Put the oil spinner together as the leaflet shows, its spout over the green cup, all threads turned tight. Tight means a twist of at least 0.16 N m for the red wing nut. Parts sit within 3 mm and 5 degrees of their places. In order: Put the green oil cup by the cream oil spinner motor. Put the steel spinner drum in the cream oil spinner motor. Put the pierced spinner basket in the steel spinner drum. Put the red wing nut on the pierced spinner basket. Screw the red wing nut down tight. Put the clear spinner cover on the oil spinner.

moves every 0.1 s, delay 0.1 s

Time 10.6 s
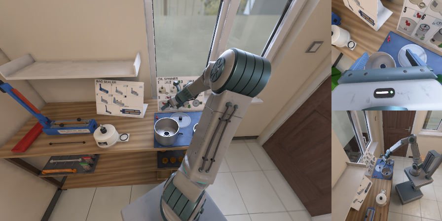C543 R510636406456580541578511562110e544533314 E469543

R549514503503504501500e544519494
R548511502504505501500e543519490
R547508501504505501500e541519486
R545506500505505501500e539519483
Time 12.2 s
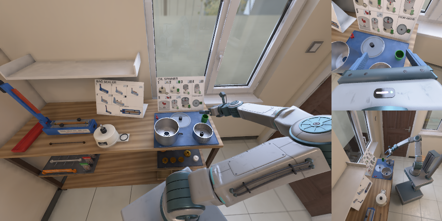C543 R573642405466564569590501543110e591560288 E469543

hold
hold
R500500500
hold
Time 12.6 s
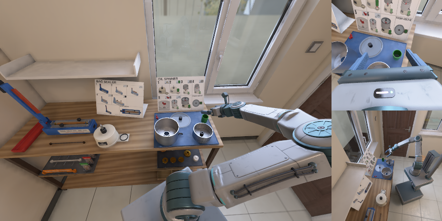C543 R575641404467563570591500542110e592561286 E469543

hold
R505513510500504499483
R510526519500508499470
R512533524500509500500
R512531522500509500496
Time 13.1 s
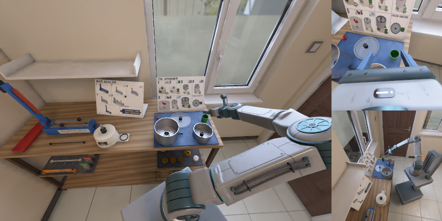C543 R577648409472563572593500536080e594563290 E469543

R511527519500508500500
R509523516500507500500
R506514510500505500500
hold
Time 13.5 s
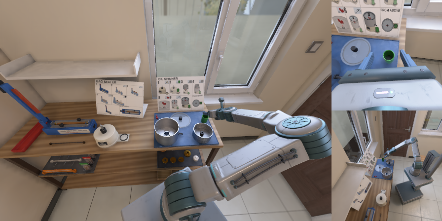C543 R582659417480563575597500526076e596571300 E469543

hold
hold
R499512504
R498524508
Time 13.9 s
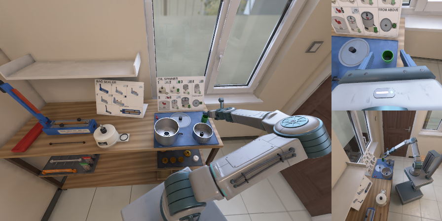C543 R582660417481563575597500525076e596572301 E469543

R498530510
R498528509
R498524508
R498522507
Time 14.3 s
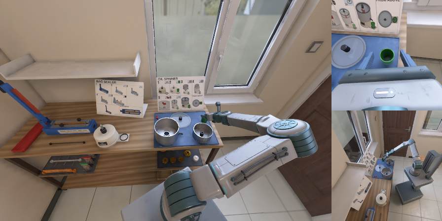C543 R581672421481563575597500525076e599581306 E469543

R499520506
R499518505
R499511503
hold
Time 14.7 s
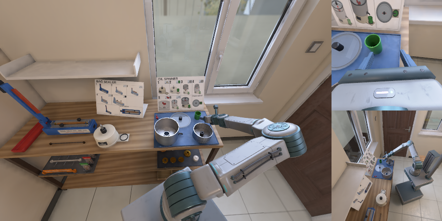C543 R581680424481563575597500525076e601589310 E469543

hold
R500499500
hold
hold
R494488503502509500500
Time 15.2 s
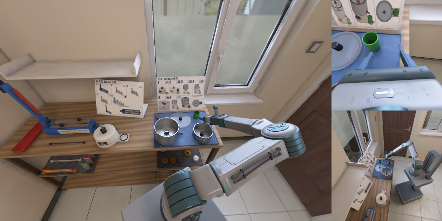C543 R581680424481563575597500525076e601590310 E469543

R488478505503519500500e487474508
R484473505503524500500e481468515
R484475505504524500500e479472519
R482483506504524500500e479482525
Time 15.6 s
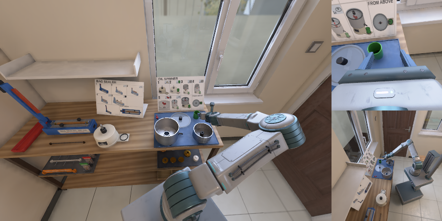C543 R576671425501560580600500499076e597581313 E469543

R478491507504524500500e478492532
R474496507503524499500e477500537
R475499505503522499500
R483500502501514499500
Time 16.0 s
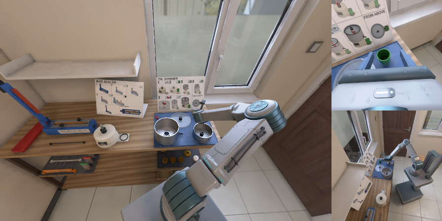C543 R567667428529555578594500465076e588577325 E469543

R494500501500506499500
hold
hold
R503509508
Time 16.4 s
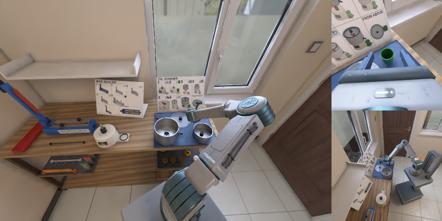C543 R564667428537555575590499457076e583578331 E469543

R506518514
R507522513
R505520509
R503518506
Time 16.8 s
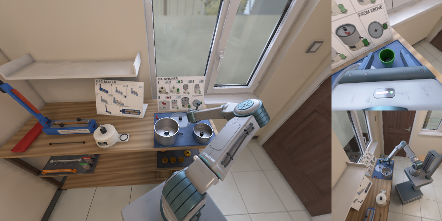C543 R566674433537555575590499457076e584583334 E469543

R502517505
R501511503
hold
hold
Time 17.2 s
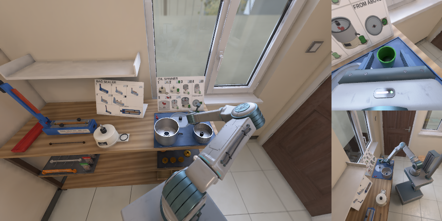C543 R567680435536555576590499457076e584589337 E469543

hold
R500500500500500500470
hold
hold
hold
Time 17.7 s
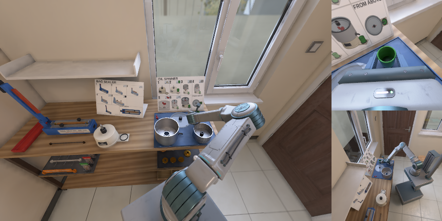C543 R567680435536555576590499457050e584590337 E469543

hold
R500499500500500500495
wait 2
R500500500
R495493498500498500500
R487480496500496500500
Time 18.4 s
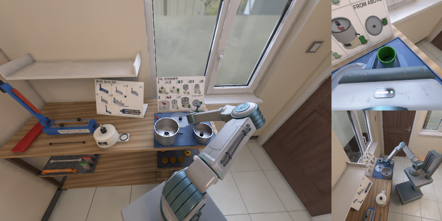C543 R567680435536555576590499457050e584589337 E469543

R474471492500492500500
R461471488500487500500
R453474486500484500500
R449476486500484500500
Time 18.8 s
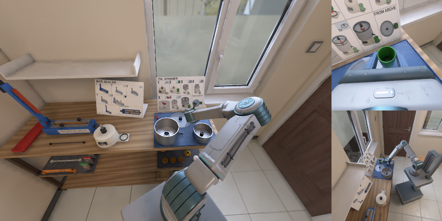C543 R554669431525554580596499471050e583580334 E469543

R447481488500484500500
R446485491500484500500
R445490493500484501500
R443494495500484501500
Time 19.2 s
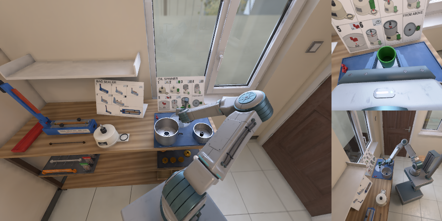C543 R532661426506555584600499493050e579572332 E469543

R442497497500483500500
R442499497500483500500
R442500495500484500500
R443500492500484500500
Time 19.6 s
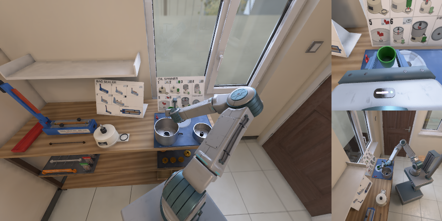C543 R508660425486555583599500517050e574572338 E469543

R444500487500484500500
R447500483500484500500
R448500478500483500500
R449500474500483500500
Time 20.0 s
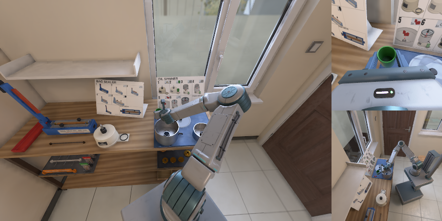C543 R485660419467555577592499539050e567573344 E469543

R450500471500484501500
R451500468500484501500
R453500466500484500500
R453500464500484500500
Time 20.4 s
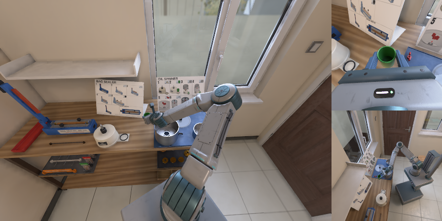C543 R464660406450554567580500560050e562575349 E469543

R453502466500484500500
R453506468500483500500
R453512472500483500500
R453519476499484500500
